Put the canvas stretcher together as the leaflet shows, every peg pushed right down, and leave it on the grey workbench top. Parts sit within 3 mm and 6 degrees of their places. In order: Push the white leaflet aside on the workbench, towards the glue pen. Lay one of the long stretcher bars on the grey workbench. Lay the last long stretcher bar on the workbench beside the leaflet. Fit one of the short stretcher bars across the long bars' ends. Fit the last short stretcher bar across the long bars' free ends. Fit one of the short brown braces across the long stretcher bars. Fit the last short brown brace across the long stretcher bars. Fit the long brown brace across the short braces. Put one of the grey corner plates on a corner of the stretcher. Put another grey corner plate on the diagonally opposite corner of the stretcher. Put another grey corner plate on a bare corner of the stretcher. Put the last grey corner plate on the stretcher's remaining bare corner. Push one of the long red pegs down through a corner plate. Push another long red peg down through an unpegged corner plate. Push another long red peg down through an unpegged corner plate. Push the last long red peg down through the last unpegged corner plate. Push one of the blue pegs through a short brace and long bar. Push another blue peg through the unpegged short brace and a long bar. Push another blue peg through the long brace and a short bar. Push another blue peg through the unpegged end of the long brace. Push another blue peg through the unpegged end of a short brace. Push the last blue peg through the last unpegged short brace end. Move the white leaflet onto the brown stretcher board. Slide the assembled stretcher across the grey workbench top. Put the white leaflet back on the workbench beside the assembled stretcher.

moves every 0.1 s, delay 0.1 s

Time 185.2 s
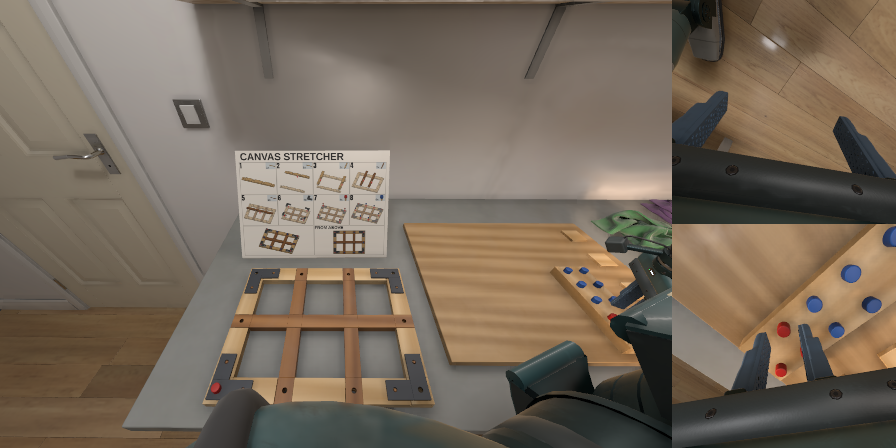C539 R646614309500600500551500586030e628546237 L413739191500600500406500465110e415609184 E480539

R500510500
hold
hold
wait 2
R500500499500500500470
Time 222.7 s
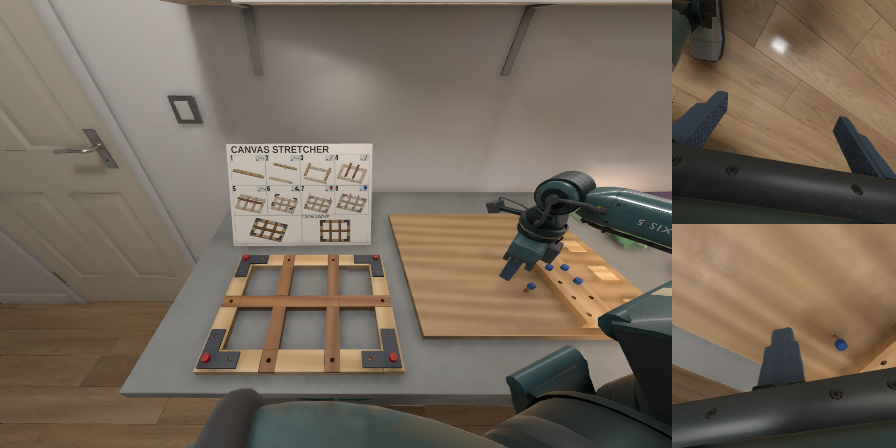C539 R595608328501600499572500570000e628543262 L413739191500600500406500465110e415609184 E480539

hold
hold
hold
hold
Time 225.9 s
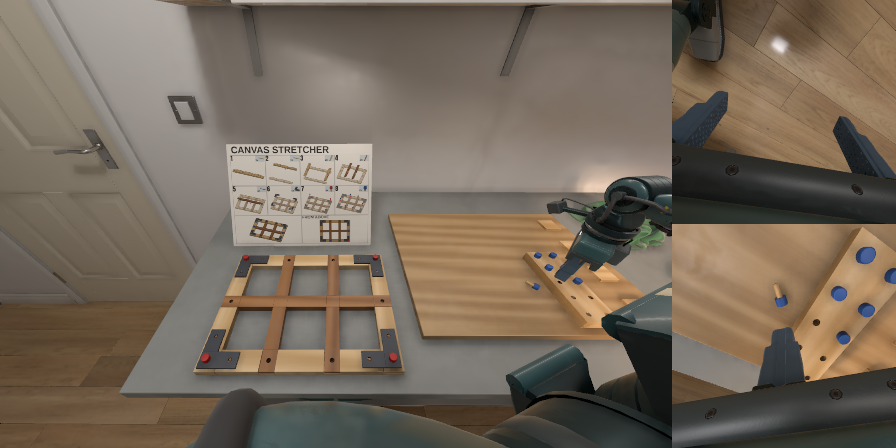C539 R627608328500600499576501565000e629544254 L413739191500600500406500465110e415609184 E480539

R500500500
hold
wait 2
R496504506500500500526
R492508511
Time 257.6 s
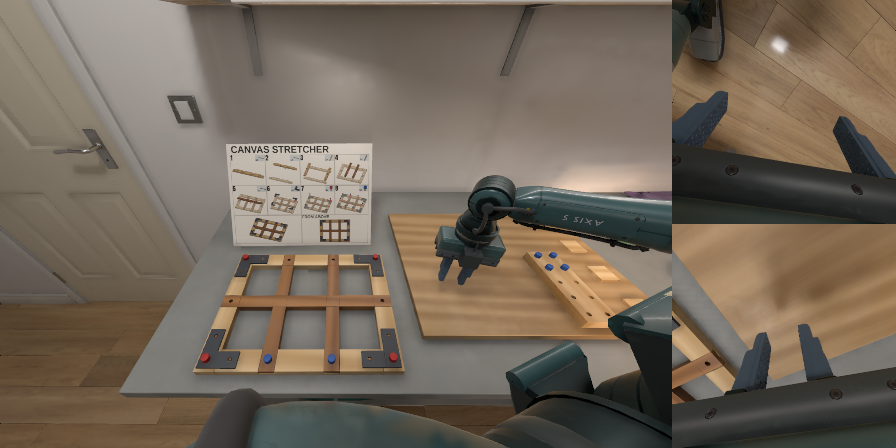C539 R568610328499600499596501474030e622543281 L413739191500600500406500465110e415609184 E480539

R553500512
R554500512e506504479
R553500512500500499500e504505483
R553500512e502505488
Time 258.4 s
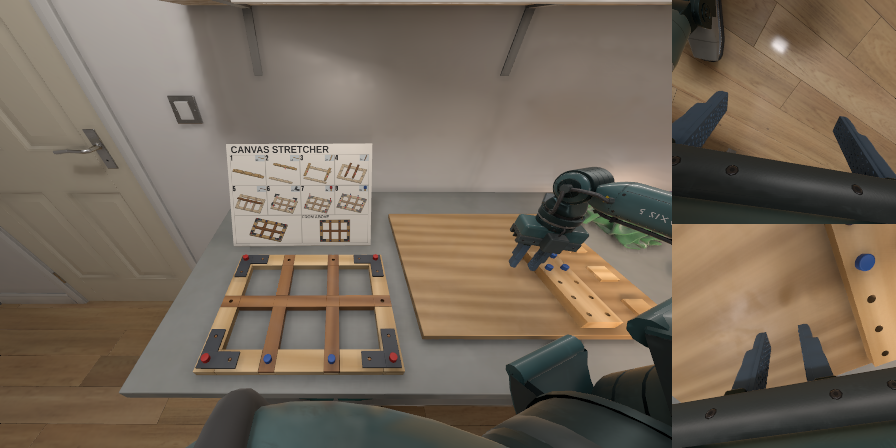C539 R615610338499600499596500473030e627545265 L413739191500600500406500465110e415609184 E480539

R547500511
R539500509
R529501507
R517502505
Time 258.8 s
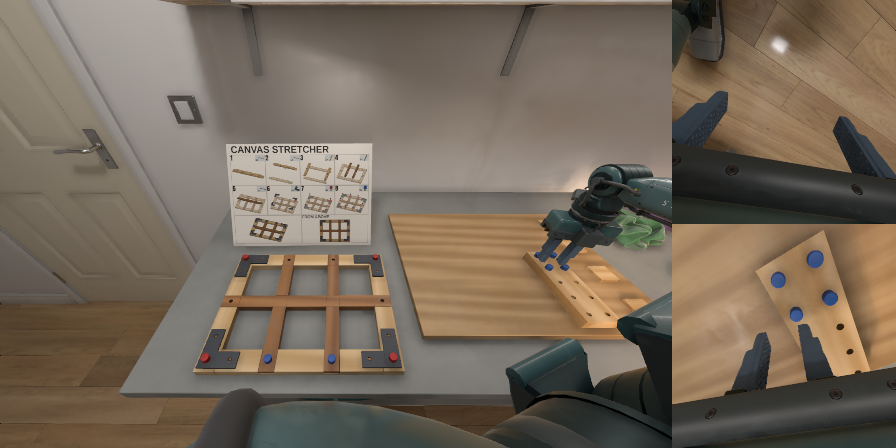C539 R633610342499600499596500473030e627544268 L413739191500600500406500465110e415609184 E480539

R507501502
hold
R500500500
hold
R500504500
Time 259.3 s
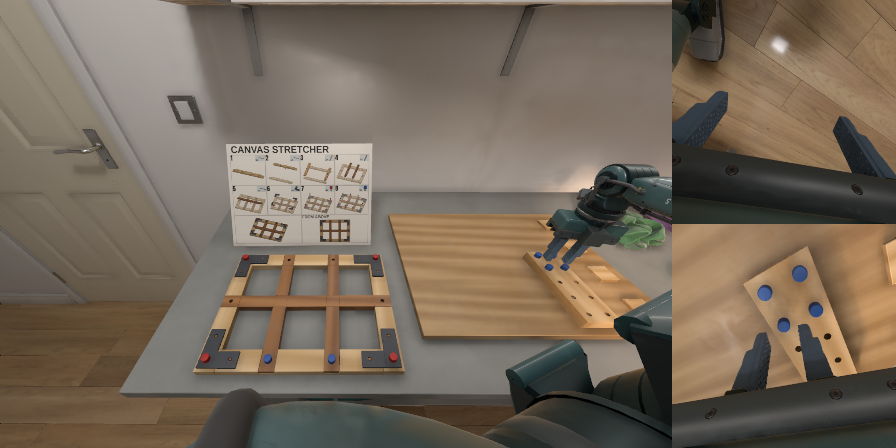C539 R637610343500600499596500474030e626544270 L413739191500600500406500465110e415609184 E480539

R500511500
R500516500
R500518500
R500513500
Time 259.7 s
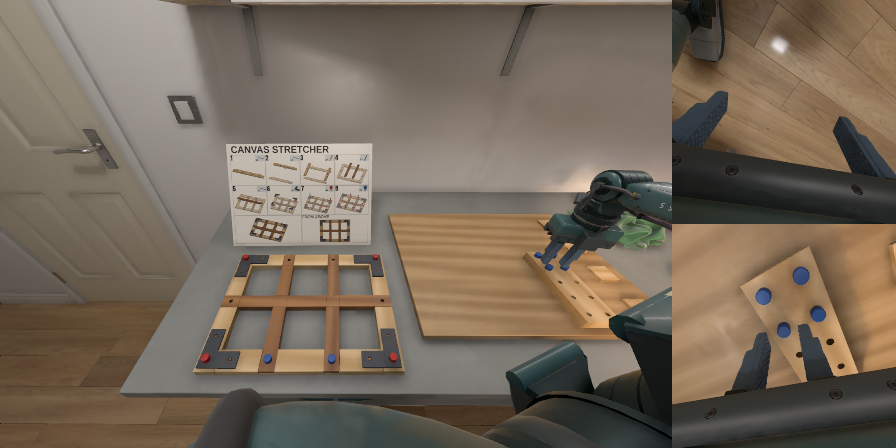C539 R637614343500600499596500473030e626544271 L413739191500600500406500465110e415609184 E480539

R500506500
hold
hold
R500500500500500500470
hold
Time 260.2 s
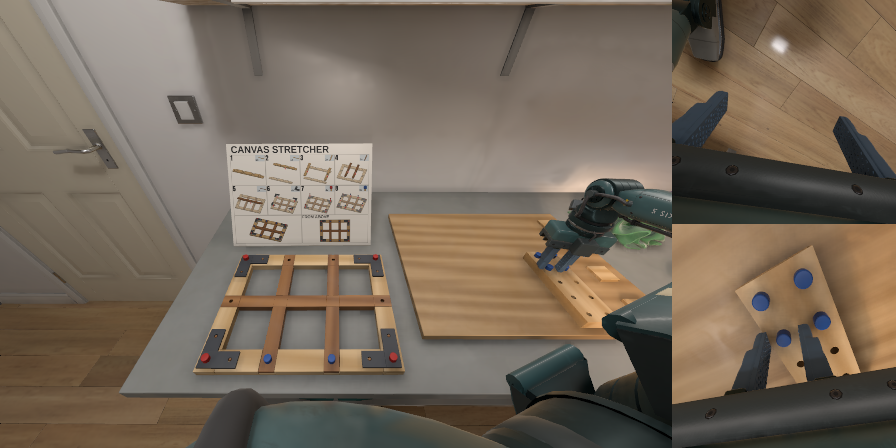C539 R637618343500600499596500473030e626544271 L413739191500600500406500465110e415609184 E480539

hold
hold
hold
hold
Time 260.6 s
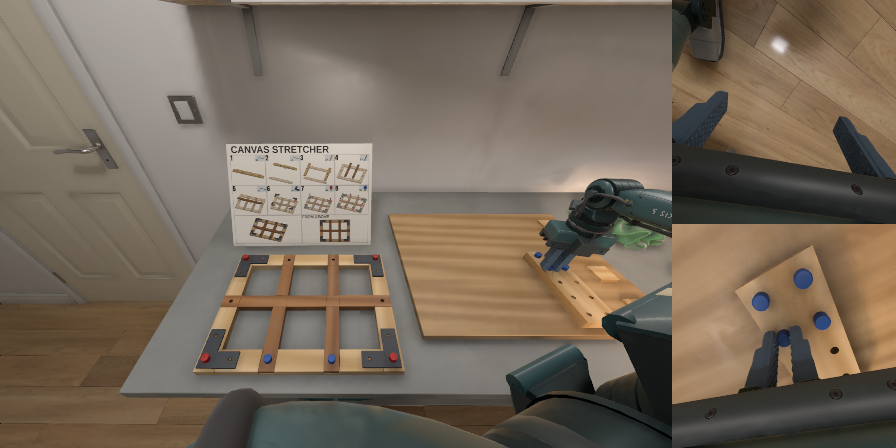C539 R637618343500600499596500473014e626544271 L413739191500600500406500465110e415609184 E480539

R499497500
R499486500
R495476499
R477477498e502503491
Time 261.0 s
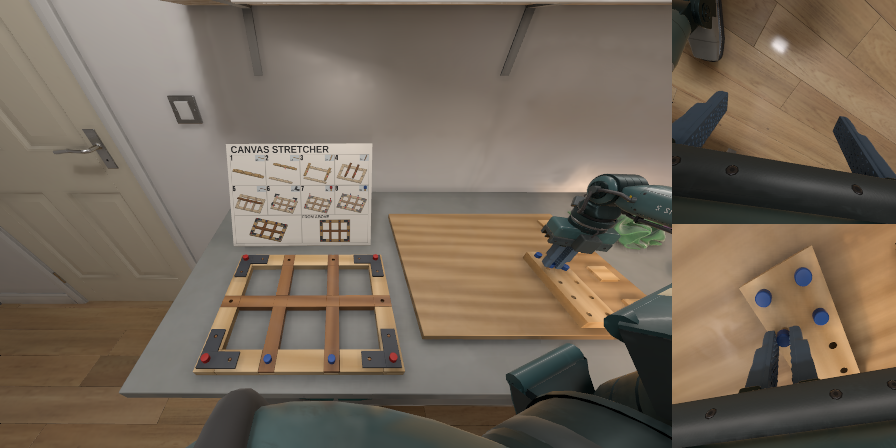C539 R636614343500600499596500473013e626543271 L413739191500600500406500465110e415609184 E480539

R458483496e501505492
R448490495
R445496495
R445500494
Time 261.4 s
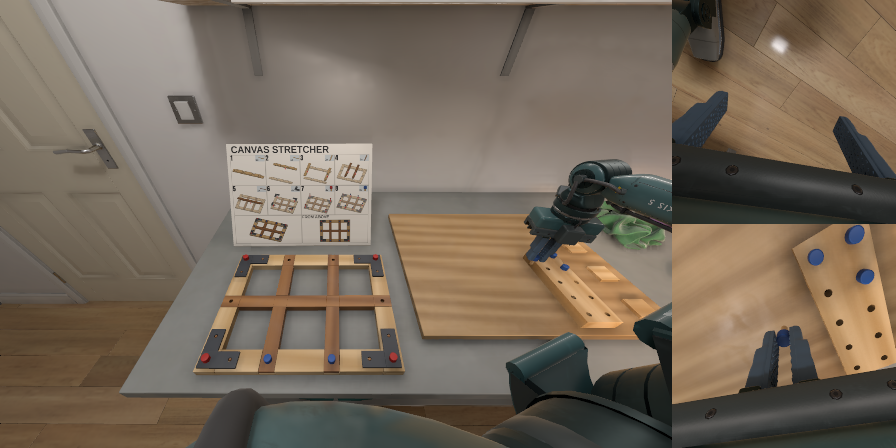C539 R618608341501600500596499474013e627545267 L413739191500600500406500465110e415609184 E480539

R444500494
R445500495
R445500495
R445500495
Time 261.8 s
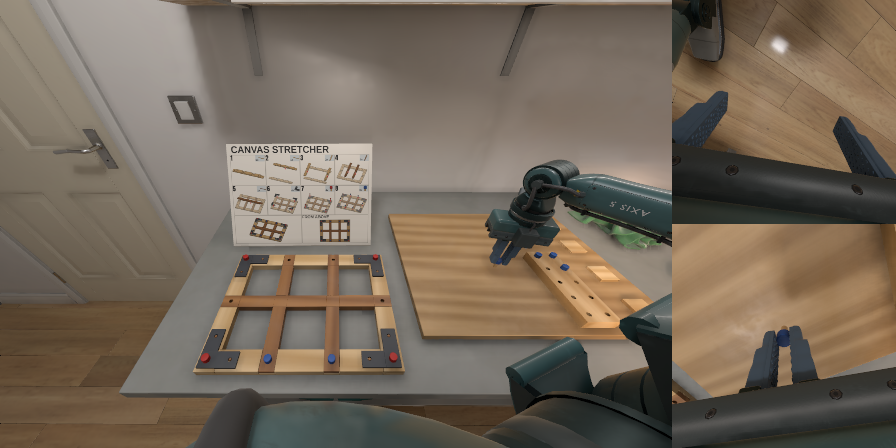C539 R594608339500600499596499473013e626544271 L413739191500600500406500465110e415609184 E480539

R445500494
R446500495
R445500495
R445500495e482494533
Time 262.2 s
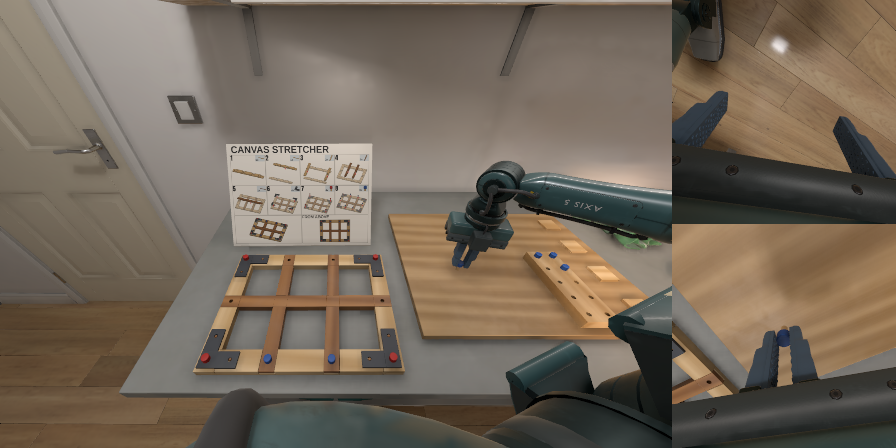C539 R571608337501600499596499473013e622542281 L413739191500600500406500465110e415609184 E480539

R444500494e478491536 Le500500500
R446500494e474491536
R446500495
R445500495
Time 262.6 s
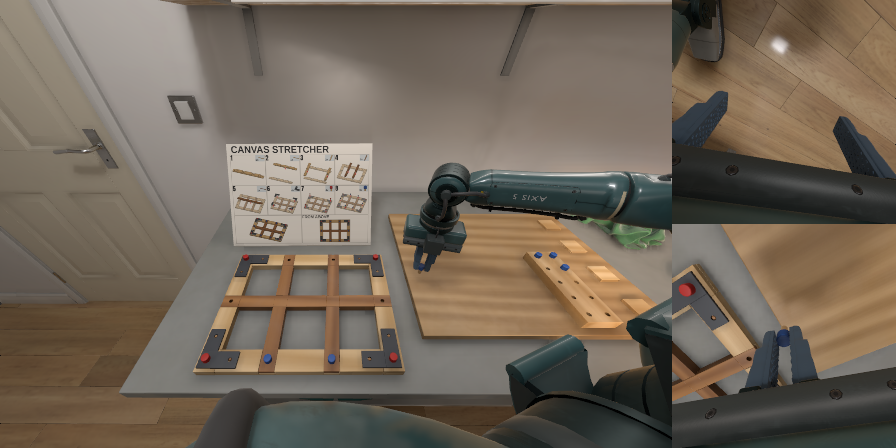C539 R547608334501600499596499473013e613539297 L413739191500600500406500465110e415609184 E480539

R445500495
R445500494
R446500494e457495529
R445500495e452495527
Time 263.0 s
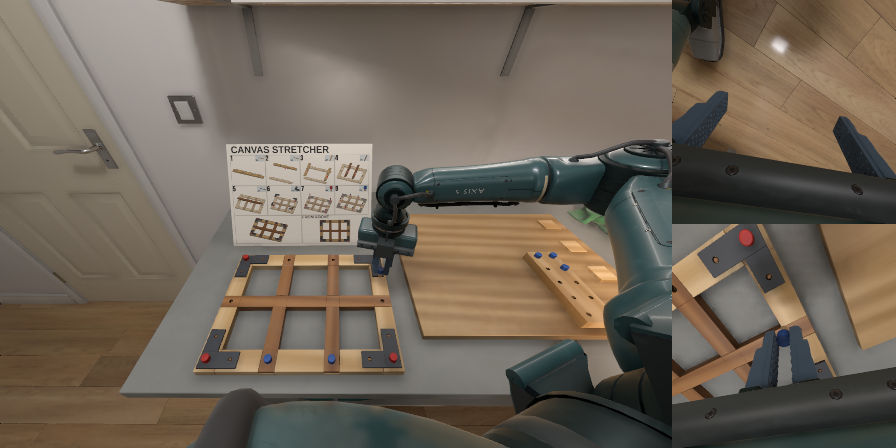C539 R523608332501600499596499473013e596538312 L413739191500600500406500465110e415609184 E480539

R444499495e452497523
R445500494e450500519
R445500495e450500515
R446500495
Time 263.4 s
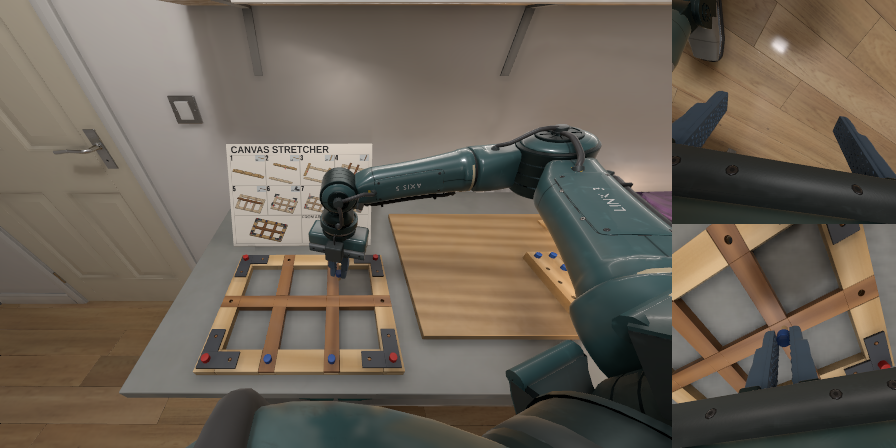C539 R499608330501600499596499473013e575537323 L413739191500600500406500465110e415609184 E480539

R445500494
R445500495
R445500495
R446500495
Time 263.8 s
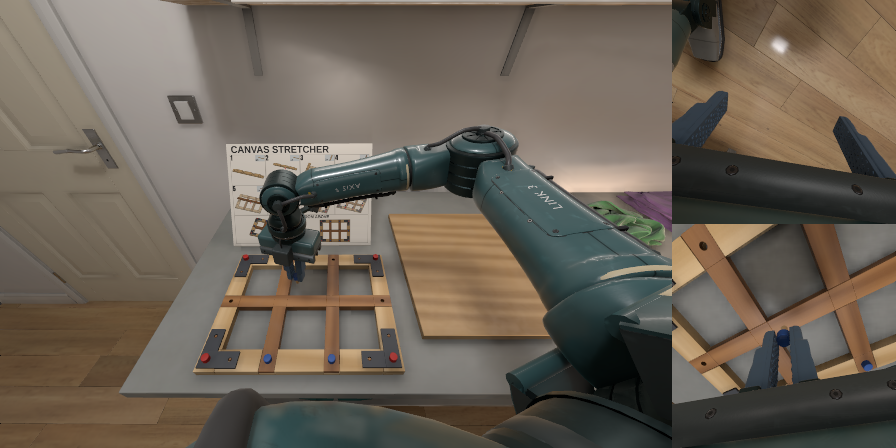C539 R476608328501600499596499473013e551538326 L413739191500600500406500465110e415609184 E480539

R445500495
R445502495
R447505495
R453512496
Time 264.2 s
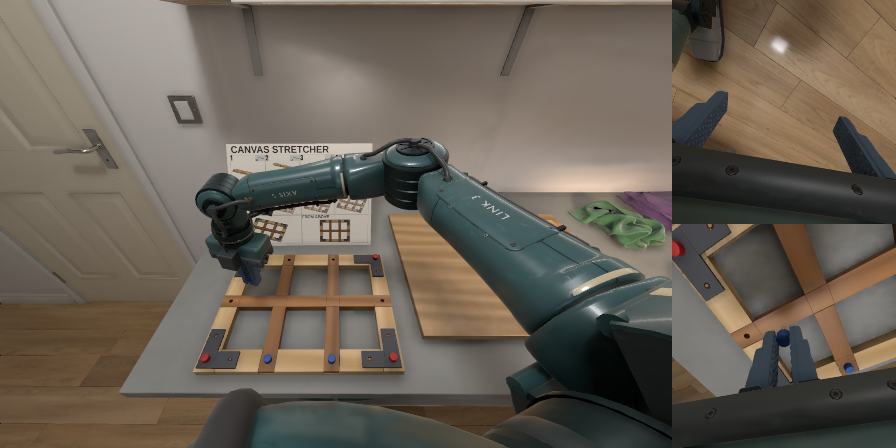C539 R452608326501600499596499473013e528540322 L413739191500600500406500465110e415609184 E480539

R461519497
R478523499
R492522501
R499514502
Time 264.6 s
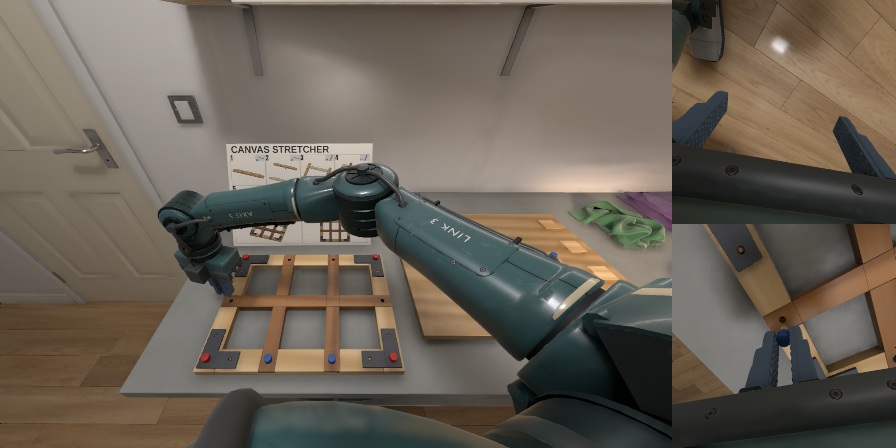C539 R438616324501600499596499473013e511546314 L413739191500600500406500465110e415609184 E480539

hold
hold
R501500501
hold
hold
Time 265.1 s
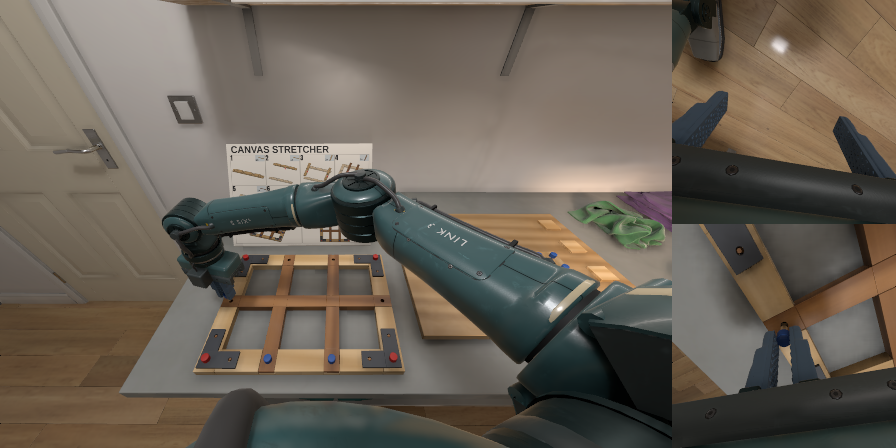C539 R438619325500600499596499473013e510548314 L413739191500600500406500465110e415609184 E480539

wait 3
R501502501
R501504501
R500505500
R499505500
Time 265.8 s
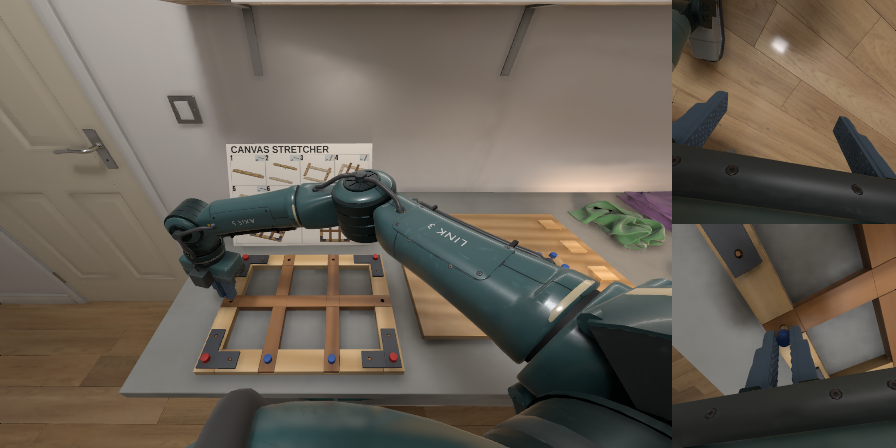C539 R438619325500600499596499473013e511549314 L413739191500600500406500465110e415609184 E480539

R500506500
R500508500
R500509500
R500510500
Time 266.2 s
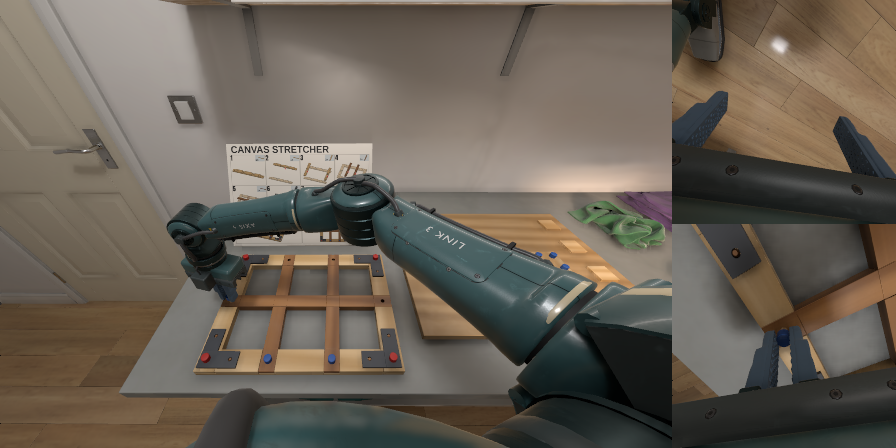C539 R438622325500600499596499473013e510550314 L413739191500600500406500465110e415609184 E480539

hold
R500502500
hold
hold
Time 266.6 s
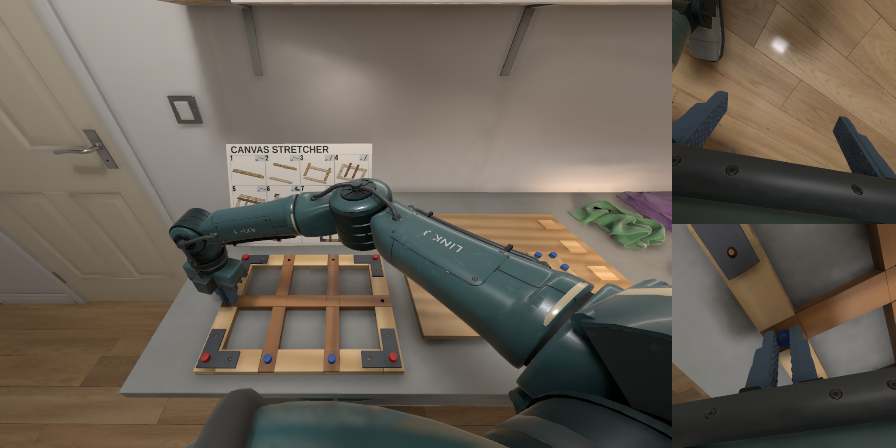C539 R438624325500600499596499473013e510551313 L413739191500600500406500465110e415609184 E480539

hold
R500502500500500500517
hold
hold
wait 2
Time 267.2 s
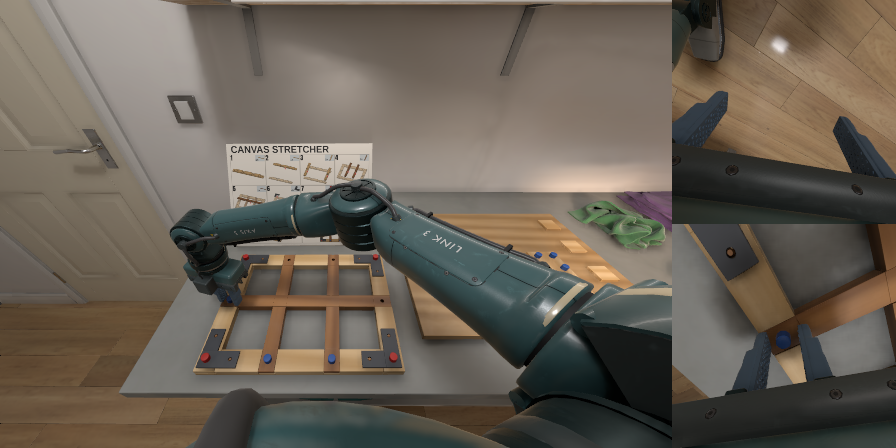C539 R438625325500600499596499473030e510552313 L413739191500600500406500465110e415609184 E480539

hold
R500493500
R501480500
R510471501
R525469502
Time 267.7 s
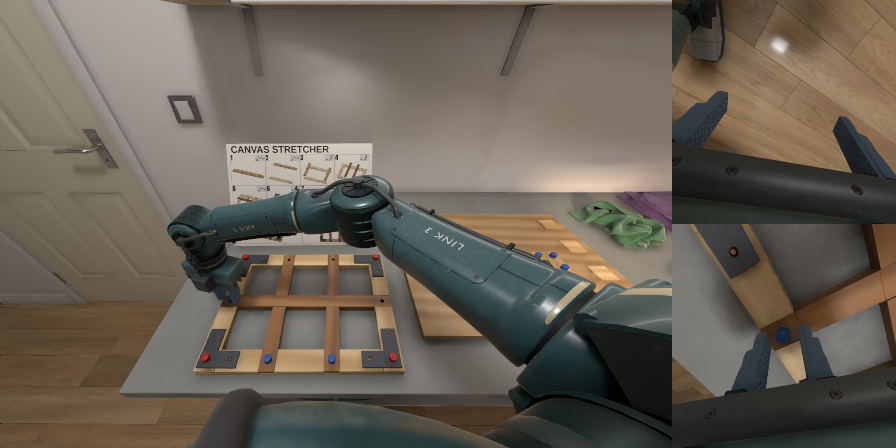C539 R438621325500600499596500473030e511549314 L413739191500600500406500465110e415609184 E480539

R539475504
R549485505
R553493505
R555498505
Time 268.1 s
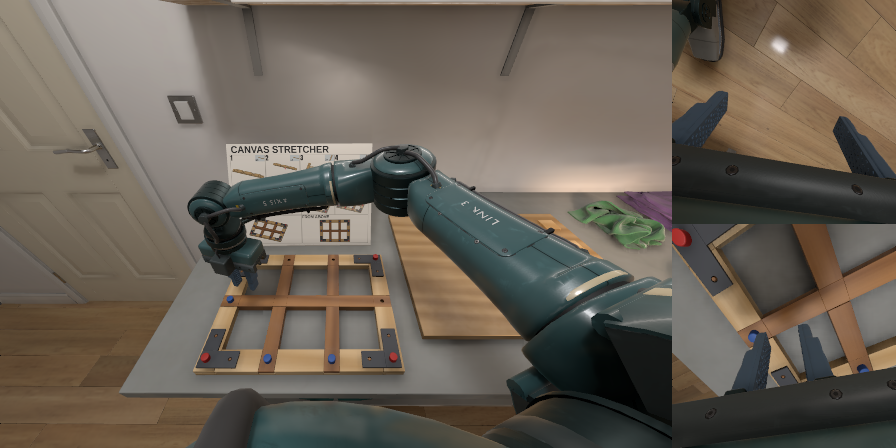C539 R453610326500600500596500474030e527542322 L413739191500600500406500465110e415609184 E480539

R556500506e553492509
R555501505
R554501505
R555501505
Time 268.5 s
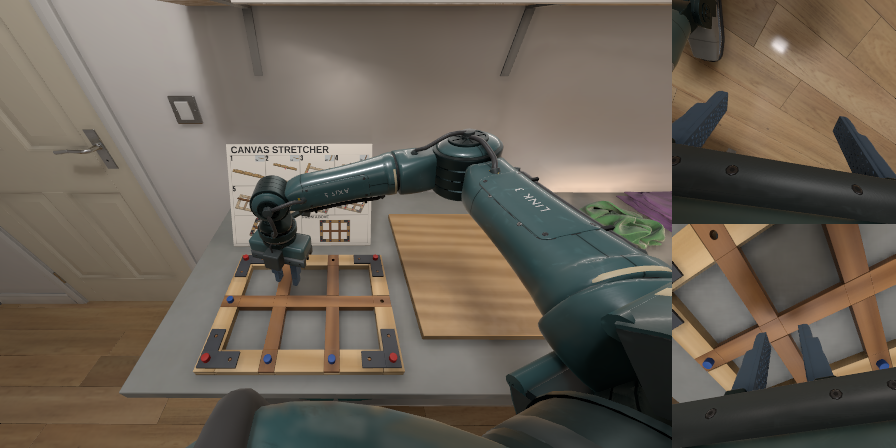C539 R476610328500600500596500473030e550539326 L413739191500600500406500465110e415609184 E480539

R554501505
R554501505
R555500505
R554500505e548497482
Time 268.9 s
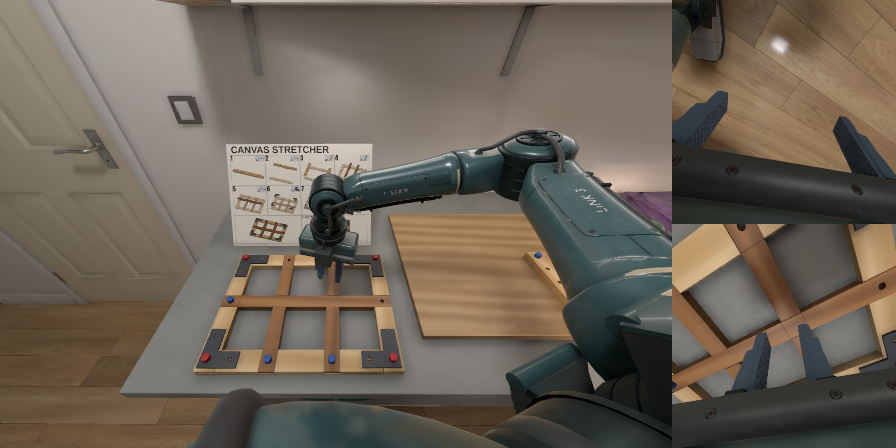C539 R500610330500600499596500473030e573538323 L413739191500600500406500465110e415609184 E480539

R554500505e547497478
R554500505
R553500505
R553500505
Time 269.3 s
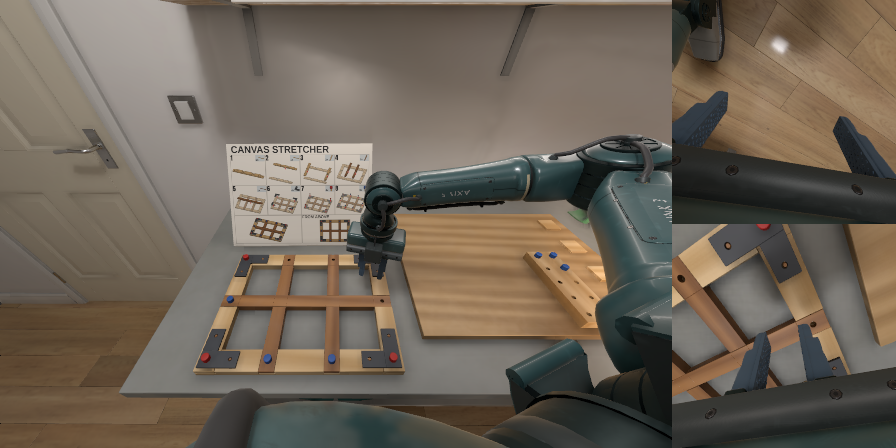C539 R523610332500600499596500473030e594538313 L413739191500600500406500465110e415609184 E480539

R553501505
R554501505
R554500505
R554500505
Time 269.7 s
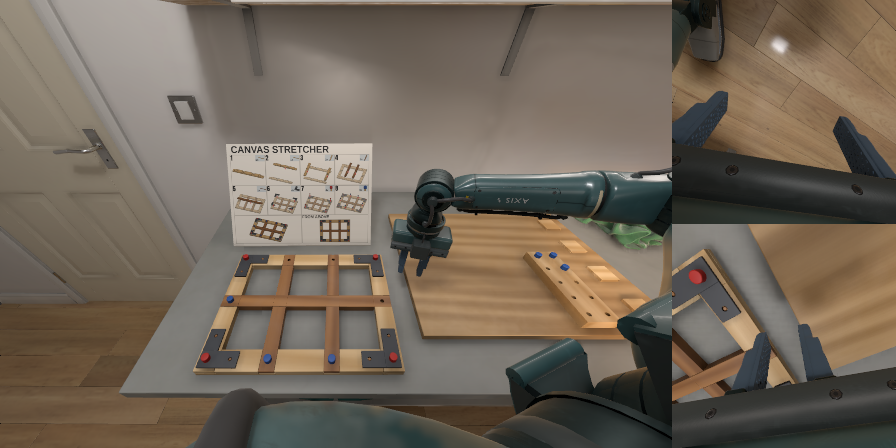C539 R546610334500600499596500474030e611540299 L413739191500600500406500465110e415609184 E480539

R554500505
R553500505
R554500506
R554500505
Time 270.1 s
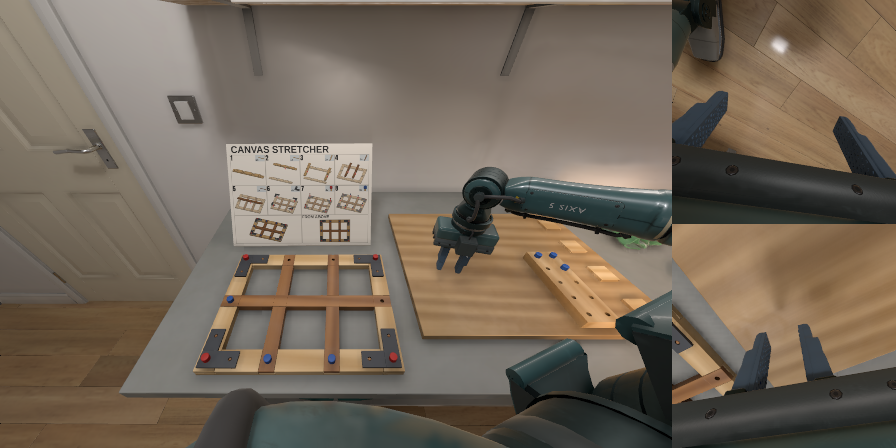C539 R570610336500600499596500474030e621542283 L413739191500600500406500465110e415609184 E480539

R554500505
R553500505
R554500505e505504482
R554500506e503505485
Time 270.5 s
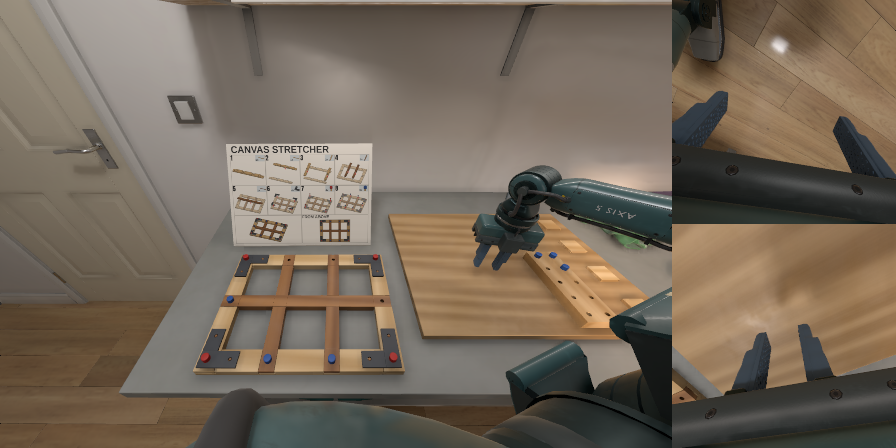C539 R593610338499600499596500473030e626543272 L413739191500600500406500465110e415609184 E480539

R553500505e503504489
R554500505e501503493
R553500505
R553500505
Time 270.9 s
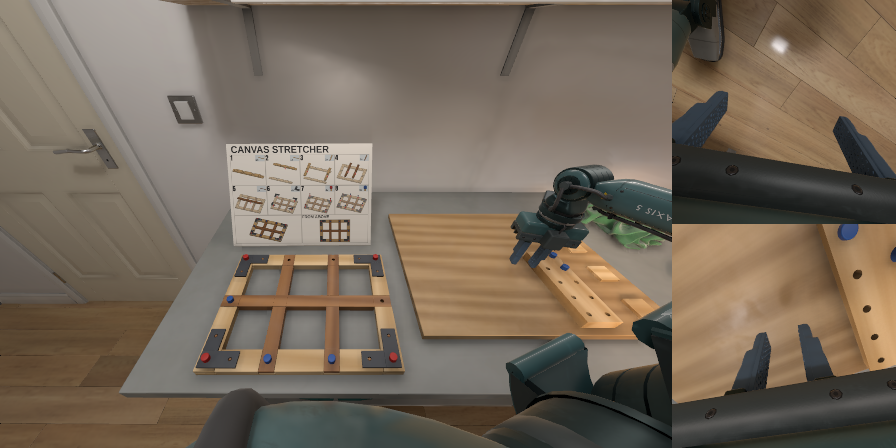C539 R616610340499600499596500474030e627545267 L413739191500600500406500465110e415609184 E480539

R551501505
R548500505
R539501505
R529502503
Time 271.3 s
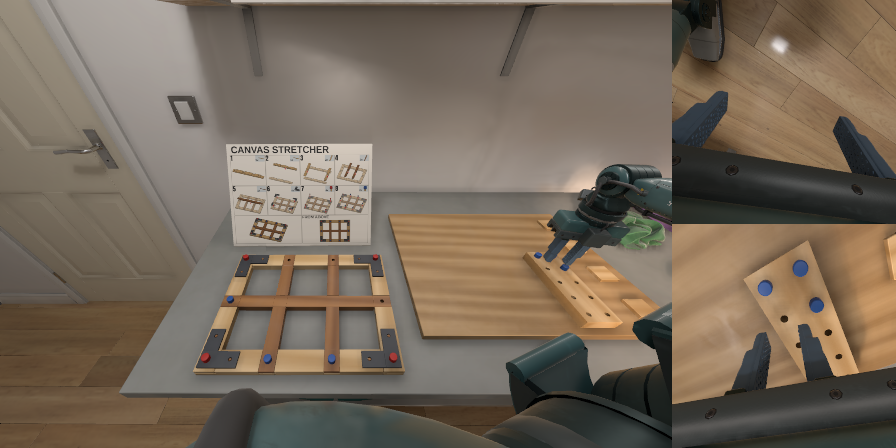C539 R638610342499600499596501473030e626544269 L413739191500600500406500465110e415609184 E480539

R517502502
hold
R501500501
hold
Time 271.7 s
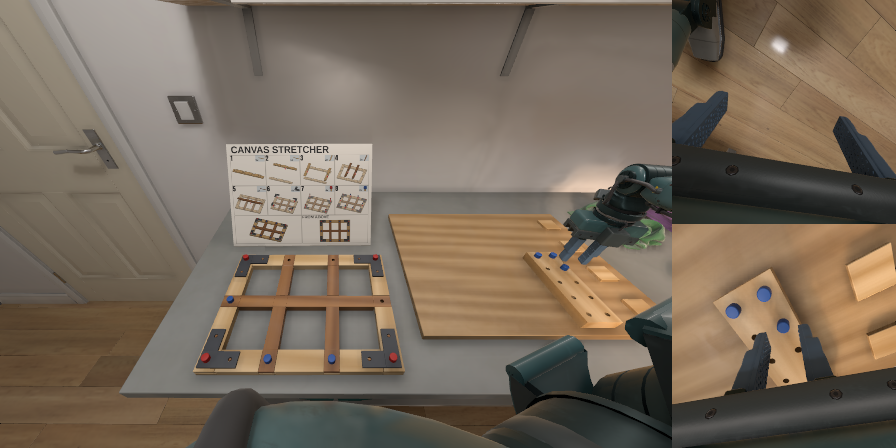C539 R647611343500600499596500473030e626544272 L413739191500600500406500465110e415609184 E480539

hold
R499507500
R499514500
R500518500
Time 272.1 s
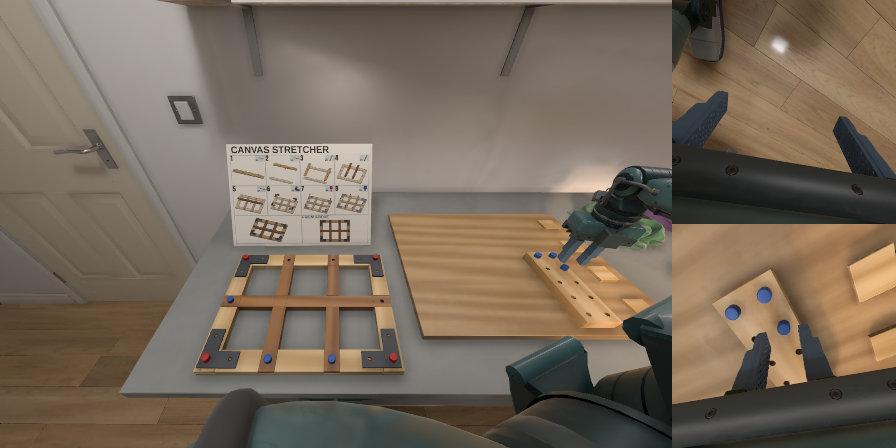C539 R647613343500600499596500473030e626544272 L413739191500600500406500465110e415609184 E480539

R500516500
R501510500
hold
R500500500
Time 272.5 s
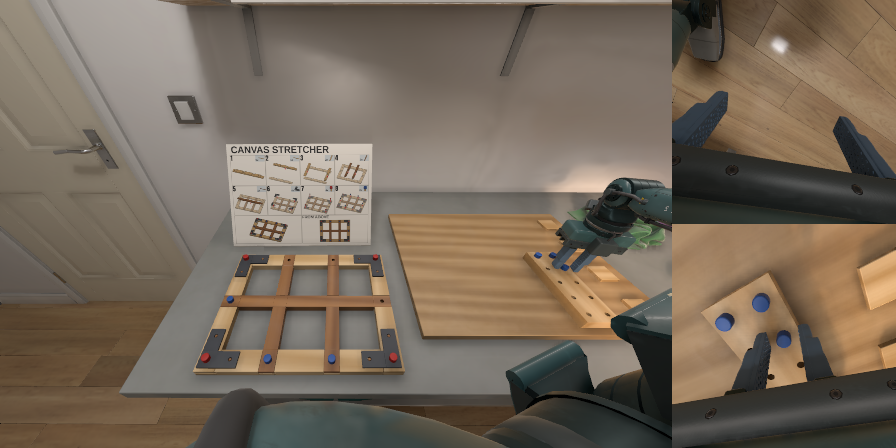C539 R647618343500600499596500473030e625544274 L413739191500600500406500465110e415609184 E480539

hold
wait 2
R500500500500500500470
hold
hold
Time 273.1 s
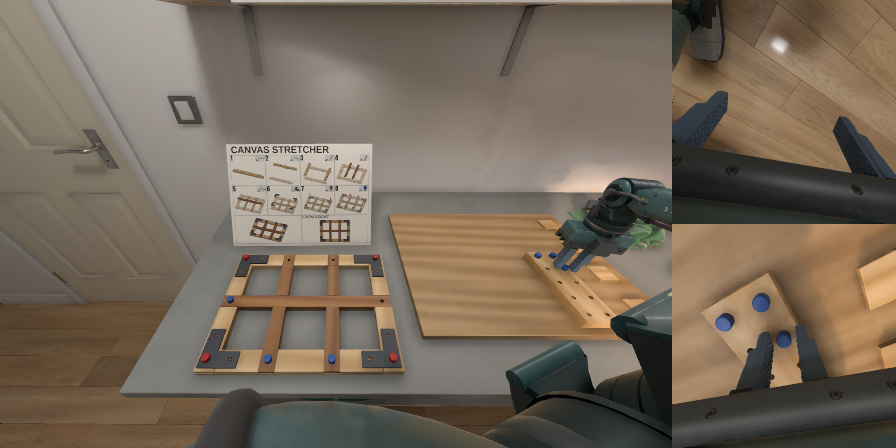C539 R647618343500600499596500473020e625544274 L413739191500600500406500465110e415609184 E480539

hold
hold
hold
R500493500
R499481500
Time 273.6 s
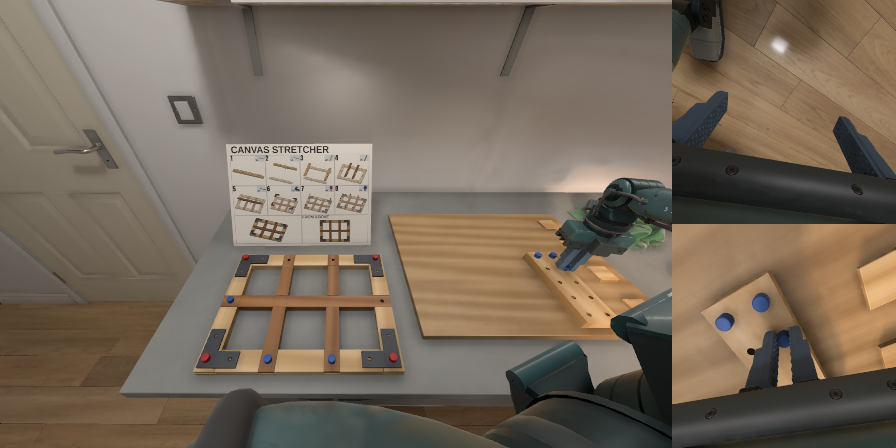C539 R647618343500600499596500473013e625544274 L413739191500600500406500465110e415609184 E480539

R488476498
R470479495
R456486493e504505483
R450493491e504505486
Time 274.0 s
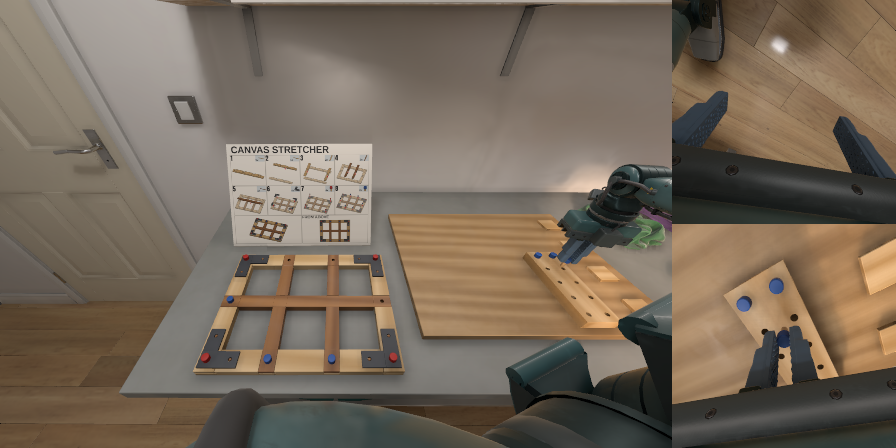C539 R641610342500600500596500473013e626544269 L413739191500600500406500465110e415609184 E480539

R448497491e502504490
R448500491
R447500492
R448501491
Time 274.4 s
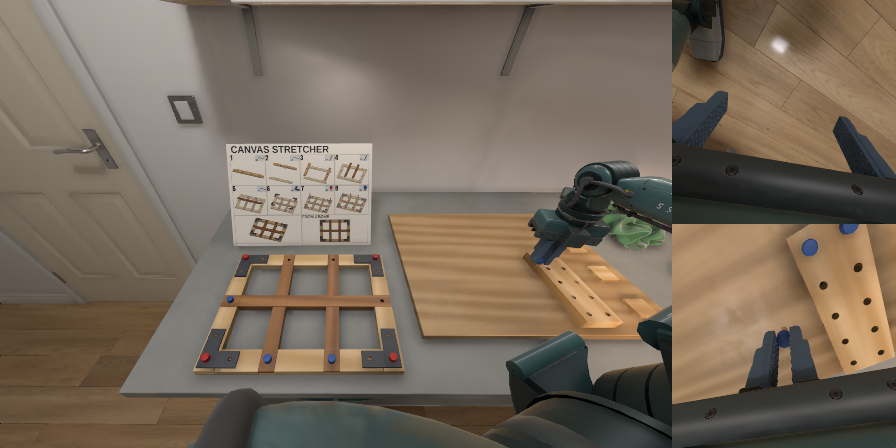C539 R619607339501600500596499474013e628545265 L413739191500600500406500465110e415609184 E480539

R448501491
R447501492
R447500492
R448500491
